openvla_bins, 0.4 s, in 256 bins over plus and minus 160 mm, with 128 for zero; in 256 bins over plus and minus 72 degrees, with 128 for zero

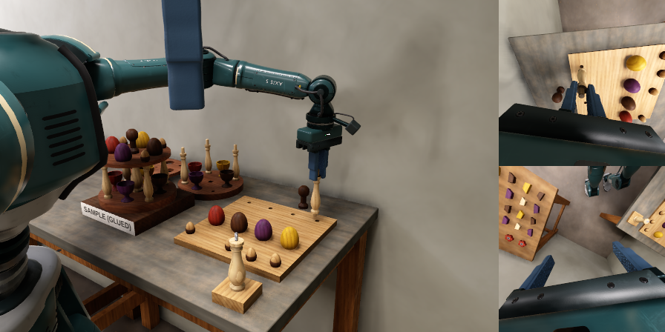R -46 -66 303, 1 94 33, -13 -33 94, 110. L 169 20 999, 0 94 34, -79 21 -57, 18. Base. Camera 492, -1 -94 -33

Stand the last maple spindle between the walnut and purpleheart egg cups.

128 128 128 128 128 128 255 72 94 157 128 128 128 22 128 128 128
